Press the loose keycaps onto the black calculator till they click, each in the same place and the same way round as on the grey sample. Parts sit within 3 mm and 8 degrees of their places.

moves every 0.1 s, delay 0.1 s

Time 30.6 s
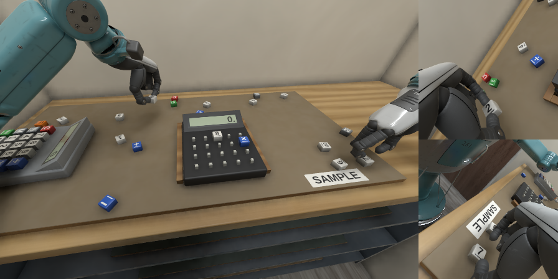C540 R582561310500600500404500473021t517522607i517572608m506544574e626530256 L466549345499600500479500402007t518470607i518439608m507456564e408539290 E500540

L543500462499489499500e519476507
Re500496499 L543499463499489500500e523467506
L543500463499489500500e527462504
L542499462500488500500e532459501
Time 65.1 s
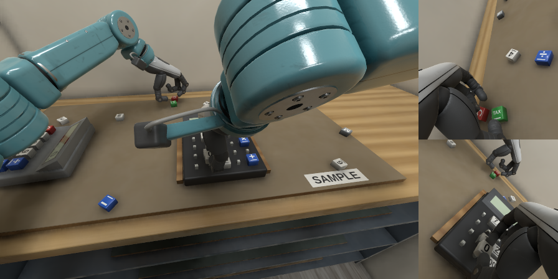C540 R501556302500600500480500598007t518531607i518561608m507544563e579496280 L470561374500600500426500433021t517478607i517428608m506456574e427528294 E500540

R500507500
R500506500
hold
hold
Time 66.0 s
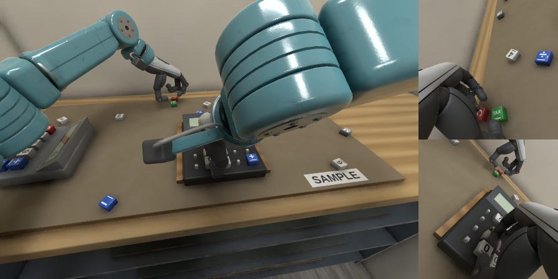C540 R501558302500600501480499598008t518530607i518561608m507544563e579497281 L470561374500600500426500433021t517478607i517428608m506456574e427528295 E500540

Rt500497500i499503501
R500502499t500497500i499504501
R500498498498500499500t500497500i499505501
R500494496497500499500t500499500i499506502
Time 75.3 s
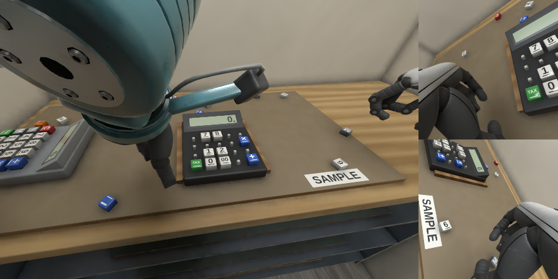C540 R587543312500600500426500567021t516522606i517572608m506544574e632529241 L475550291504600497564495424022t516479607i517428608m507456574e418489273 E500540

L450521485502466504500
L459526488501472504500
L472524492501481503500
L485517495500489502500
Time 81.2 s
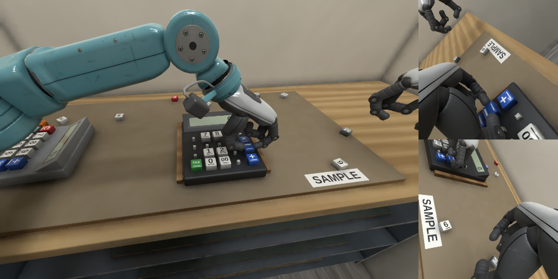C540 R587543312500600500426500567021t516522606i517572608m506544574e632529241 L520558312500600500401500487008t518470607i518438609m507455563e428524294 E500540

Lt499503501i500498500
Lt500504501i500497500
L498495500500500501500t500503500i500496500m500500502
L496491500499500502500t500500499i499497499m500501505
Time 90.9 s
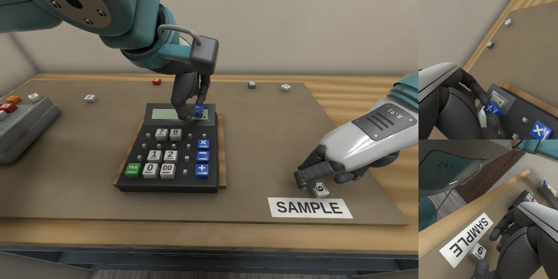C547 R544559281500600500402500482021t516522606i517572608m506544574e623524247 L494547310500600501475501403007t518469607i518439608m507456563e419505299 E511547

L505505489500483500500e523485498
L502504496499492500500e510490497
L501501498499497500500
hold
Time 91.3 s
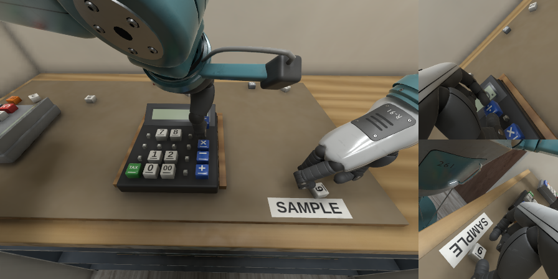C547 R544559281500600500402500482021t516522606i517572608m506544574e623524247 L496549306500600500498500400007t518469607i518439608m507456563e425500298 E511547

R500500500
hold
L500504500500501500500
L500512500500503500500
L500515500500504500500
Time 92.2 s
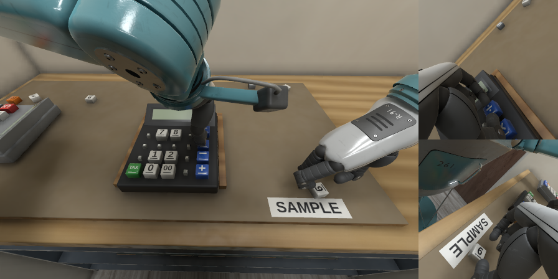C547 R544559281500600500402500482021t516522606i517572608m506544574e623524247 L496555305500600500494500400007t518469607i518439608m507456563e424504300 E511547

L500503500
L500501500
hold
hold
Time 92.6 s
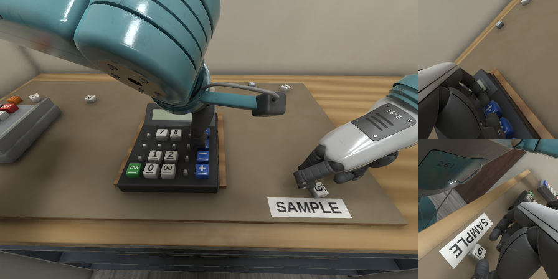C547 R544559281500600500402500482021t516522606i517572608m506544574e623524247 L496555305500600500494500400007t518469606i518439608m507456563e424504300 E511547

L500502500t499499500i500503499
L500503500t500501500i500501500
Li500499500
Lt500502500i500498499
Lt500503501i500498500
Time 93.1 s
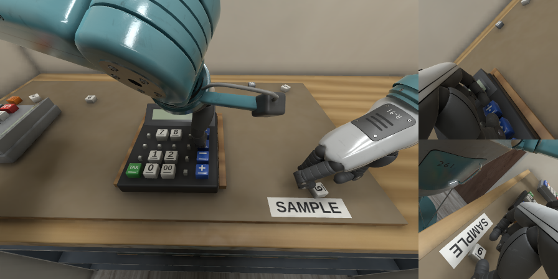C547 R544559281500600500402500482021t516522606i517572608m506544574e623524247 L497555306500600500494500400008t518470606i518437609m507456563e424504300 E511547

Lt500504502i500497500
L500497498499500500500t500505502
L500493495498500500500t500505502
L500493492495500500500t500503500i500498499m500500501
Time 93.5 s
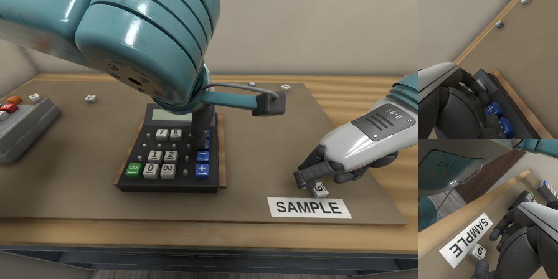C547 R544559281500600500402500482021t516522606i517572608m506544574e623524247 L496555305500600499494499400013t518473607i518434609m507456563e424503300 E511547

L499497489493500500500t500499499m500501505
L499507492495500500500i500499500m500501507
L500514497m500501507
L501512499i499501500m499500506
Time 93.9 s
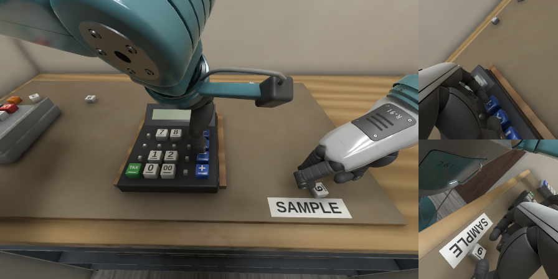C547 R544559281500600500402500482021t516522606i517572608m506544574e623524247 L496555301500600492494492400013t518473606i518433607m507457569e424504301 E511547

L500509498
hold
Li499499503
Li499499504
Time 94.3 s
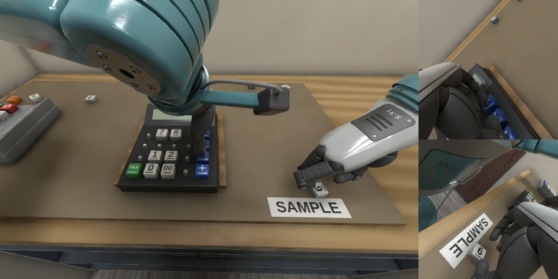C547 R544559281500600500402500482021t516522606i517572608m506544574e623524247 L497556302501600494495494400013t518473606i518434605m506457573e424505301 E511547

R500504500t501504500i501495500 L500503498t499505500i499493504
R500511500500499500500 L500493498i498492504
R500513500i501495500 L498486503498498501500i498491503
R500509500t500502500i500495500 L494483509499495501500i499496501e495491494
R500504500t500502500i500495500 L489484519500488500500i500501499e493492494
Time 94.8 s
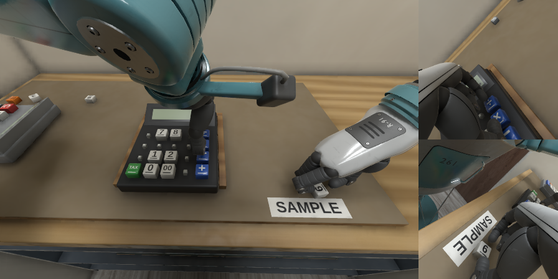C547 R544562281500600500402500481014t517526606i518566608m506544574e623526247 L496551302500600492497492400022t517478606i516425609m506457574e423502299 E511547

Rt500502500i500495500 L482487532501481500500i501503498e491489491
Rt500503500i500495500 L476492543502474500500e491489491
Rt501504500i501495500 L473496548502471501500e494496496
Rt500501500i500499500 L472499550502469501500e499499499
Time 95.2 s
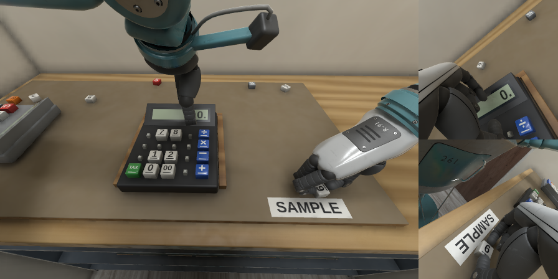C547 R544563281500600500402500482009t517529606i518561608m506544574e623526247 L488547317502600493527493404021t517478606i517428608m506457574e420499296 E511547

R500501500t500501499i500498498m500500499 L472500551502469501500e504495498
Rt500503498i501496497m500500497 L472500552502469501500e508496500
R500500499 L472500551502469502500e515498503
R497495501500503500500t500504498i501495498m500500497 L472502552502468502500e521500505
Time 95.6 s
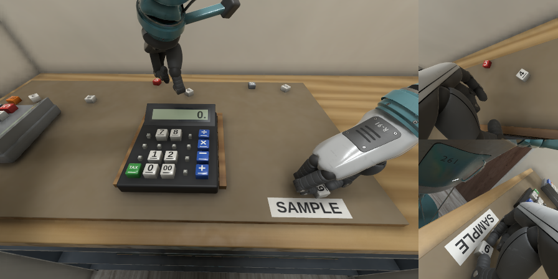C547 R544563281500600500402500482008t518530606i518561608m507544572e623526247 L476547338504600496566494425021t517478606i517428608m506457574e423498297 E511547

R492487503500508500500m500500497 L472503552503468502500e526506509
R482477507500517500500m500500497 L473509550503470503500e529514512
R470467511500528500500m500500497 L475521547502472503500
R461467514500537500500e482461509 L480527538501477502500
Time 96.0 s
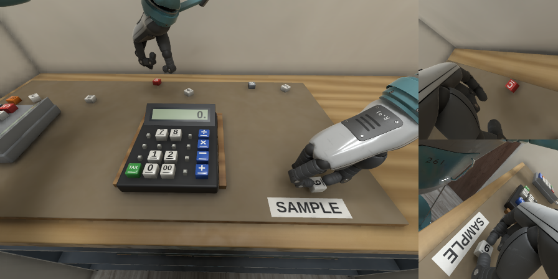C547 R538556283501600500400501500007t518531607i518561608m507544569e620519249 L464549360502600499592498462021t517478606i517428608m506457574e435504302 E511547

R456475515500543500500t500502498m500500497e474453510 L487526526501485501500
R454485515500545501500e466449510 L493518514502492501500
R454494515501545501500m500500497
R455499516501545501500e446454516
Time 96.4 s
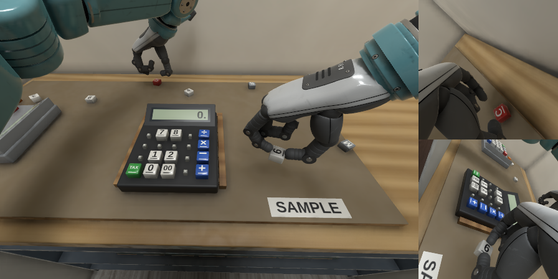C547 R520547289501600499419501558007t518531607i518561608m507544566e606498254 L459558369500600500598500481021t517478606i517428608m506457574e442511305 E511547

R454500516501545500500e436468526 L500500500
R454501516501544500500m500501498e430484533 L500501500500500500500
R456502515502542501500e428496532
R463503512502535501500e436498521
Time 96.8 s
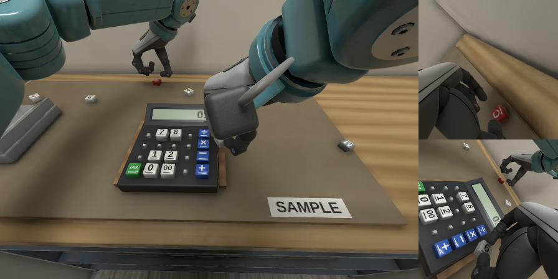C547 R501547296501600499470502595007t518531607i518561608m507544563e577489266 L459559369500600500598500481021t517478606i517428608m506457574e442511305 E511547

R474505508501525500500e452498510
R486505504501514500500
R495503502500506500500
hold
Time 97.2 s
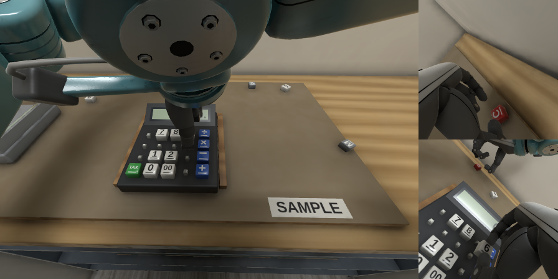C547 R491548299500600500501500600008t518531607i518561608m507545562e563488268 L459558369500600500598500481021t517478606i517428608m506457574e442511305 E511547

hold
hold
R500508500501498500500
R500515499
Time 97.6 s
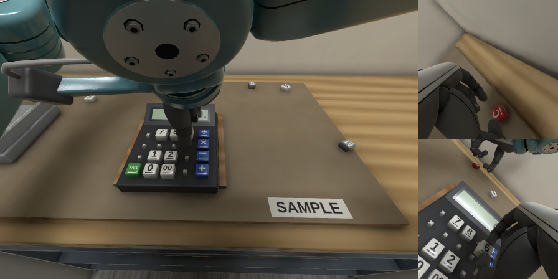C547 R491550299500600500501500600008t518531607i518561608m507545562e563489269 L459558369500600500598500481021t517478606i517428608m506457574e441511305 E511547

R500514499500498500500
R500510500
R501507500
R500506500
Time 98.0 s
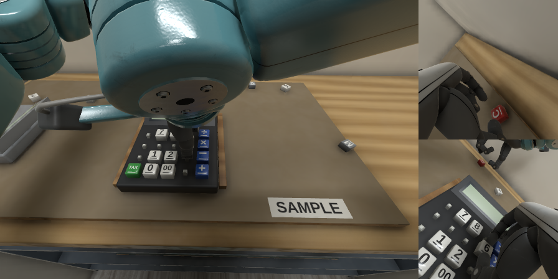C547 R491554299500600500499500600008t518531607i518561608m507545562e564491270 L459558369500600500598500481021t517478606i517428608m506457574e441511305 E511547

R500503500
R500501500
hold
hold
R500501500t499501499i500497499
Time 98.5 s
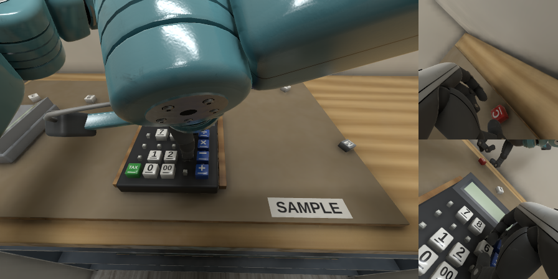C547 R491555299500600500499500600008t518531607i518561608m507545562e563491270 L459558369500600500598500481021t517478606i517428608m506457574e441511305 E511547

R500502500t501500500i500499500
Rt500499500i500501500
Rt500498500i500502500
Rt499497500i500503500
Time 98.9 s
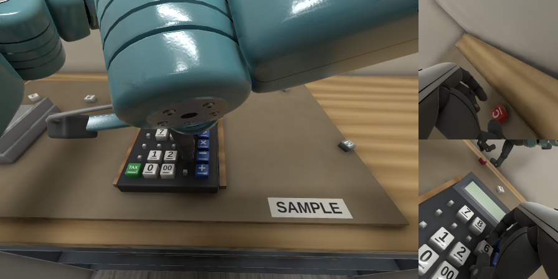C547 R491556299500600500499500600009t518530607i518562609m507545562e563491271 L459558369500600500598500481021t517478606i517428608m506457574e441511305 E511547

R500499500t500497500i500503500
R500495499499500500500t500498500i500504500m500499502
R500491496498500500500m500499506
R500493491495500500500t499500500i499501499
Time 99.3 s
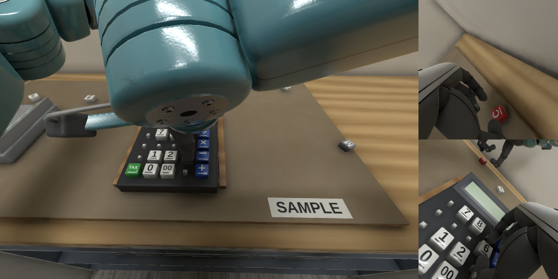C547 R491554298500600499499501600014t518527607i518566609m507544564e564491270 L459558369500600500598500481021t517478606i517428608m506457574e441511305 E511547

R500498488492500500500m500500506
R500507492m500500506
R500514497t500501500
R500512499m500500503
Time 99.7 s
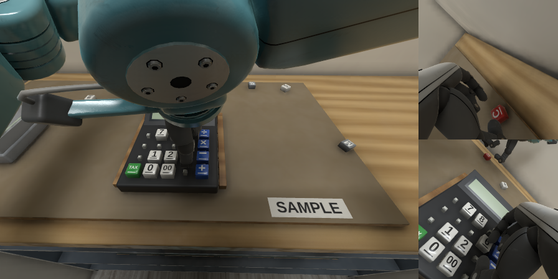C547 R491555295500600492499508600013t517527607i517566607m507544572e564492271 L459558369500600500598500481021t517478606i517428608m506457574e441511305 E511547

Re497500500
Ri499501503 L500500501
Ri499501504
hold
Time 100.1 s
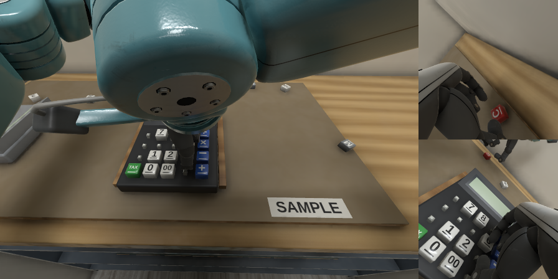C547 R491555295499600493500507600012t517528607i518566605m507544574e564491270 L459558369500600500598500481021t517478606i517428608m506457574e442511305 E511547

R500503498t499494500i498508505 L500504501t500496500i500505500
R500493498i498510505 L499511502500498500500
R502486502498500499500i498510504 L499514502t500496500i500505500
R505483510i499505501 L500509501i500505500
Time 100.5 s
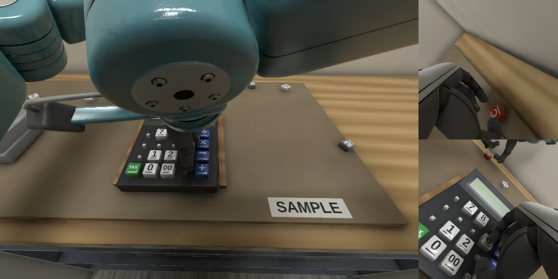C547 R491553294500600492499508600021t516523607i516573610m507544574e565490270 L458561370500600500599500483016t517475606i517432608m506457574e442513305 E511547

R512485520500500500500i500499498 L500504500t500498500i500505500
R520488533501500500500i501497498 Lt501498500i501505500
R526492544502501500500e519507502 Lt501497500i501505500
R529496550502501500500i500498499e519510503 Lt501497500i501505500
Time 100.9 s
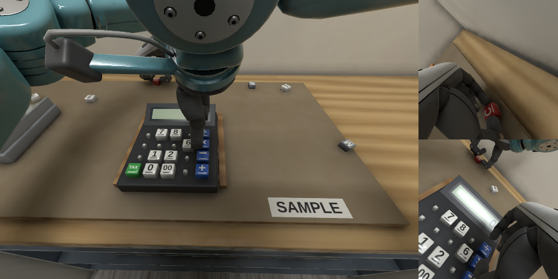C547 R497547305500600492500508600022t516522607i516573608m507544574e571492270 L459563370500600500599500483010t517472606i518437608m506457574e442513306 E511547

R531499552i500499499e517513505 Lt500496500i500505500
R532501553502500500500 Lt500500499i500501499
R531500553503501500500 Lt500498498i501503497m500500498
R531500553503501500500 L500500500t500497498i501504497m501500497
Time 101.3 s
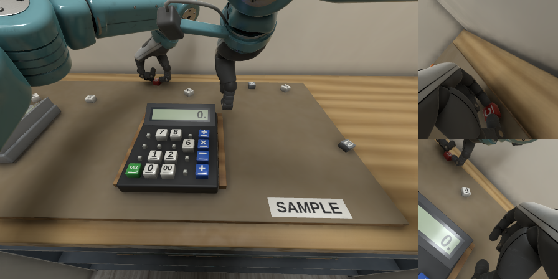C547 R511547327500600495500505600021t516522607i517572607m507544574e577499273 L458563370500600500599500483008t518471606i518439608m506457573e442513306 E511547

R531501554e503515507 L500495498500503500500t500496499i501505498m501500497
R531503553503500500500e499516509 L501487494500507500500m500500497
R529509550e495517511 L502476488500516500500m500500497
R527521547503501500500 L503467480500527500500m500500497
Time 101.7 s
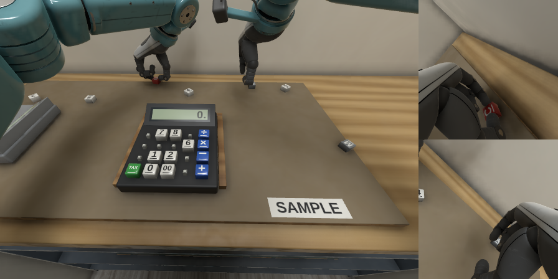C547 R524547350500600497501503600021t516522607i517572607m507544574e577506277 L459559368500600500597500476007t518469607i518439608m506457570e436508304 E511547

R522526539 L504467473500536500500e454469479
R515525526 L504476470499541500500m500500497e450477477
R507517514 L505487468499543500500e450488478
R502508506 L505494468499544500500m500500497e451499480
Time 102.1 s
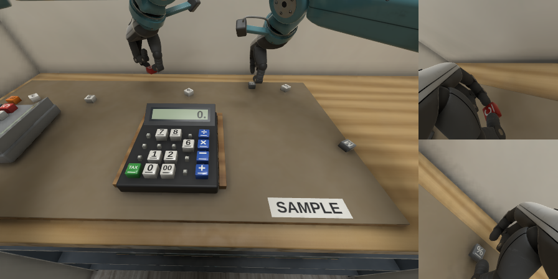C547 R532557364500600499502501600021t516522607i517572607m507544574e574514281 L461548357500600501571501429007t518469607i518439609m507457566e416499295 E511547

L505499468499544500500e452506480
R499500500501500500500 L505500469499544499500e456511481
L506501468499544499500m500499499e459515481
R500500500 L506501468499544500500
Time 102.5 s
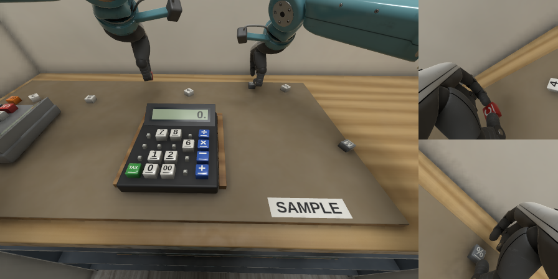C547 R533559365500600500502500600021t516522607i517572607m507544574e575515281 L463547343500600501514501401007t518469607i518439609m507457564e397503287 E511547

L506501469499544500500
L506500469499544500500
L507501468499544500500
L507501468498544500500e483516490
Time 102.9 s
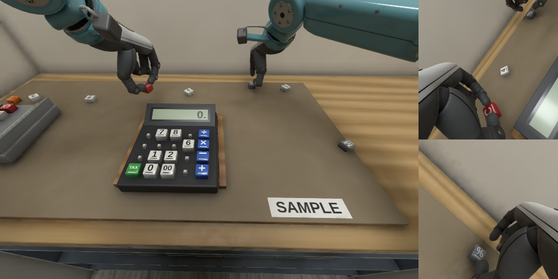C547 R533558365500600500502500600021t516522607i517572607m507544574e575514281 L466547330499600501451501413007t518469607i518439609m507456563e386511280 E511547

L507501469498544499500e489512493
L507500469499544499500
L507501469499542500500
L507502471498540500500
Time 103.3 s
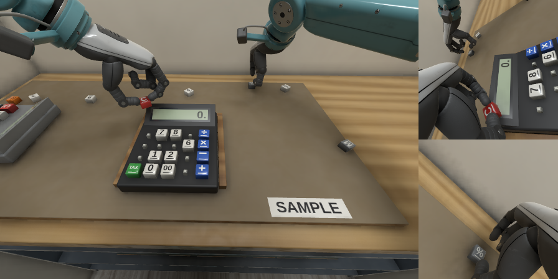C547 R533558365500600500502500600021t516522607i517572607m507544574e575514281 L468547316500600502409500459007t518469607i518439609m507456563e382516279 E511547

L505503477498533500500
L503505484498522500500
L502506491499512500500
L502503496499505500500
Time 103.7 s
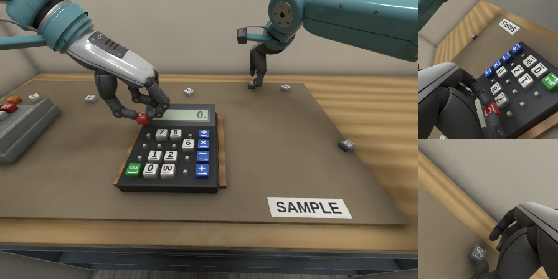C547 R533559365500600500502500600021t516522607i517572607m507544574e575514281 L470548307500600501400500499007t518469607i518439609m507456563e383518281 E511547

hold
L500500501
hold
L500501500
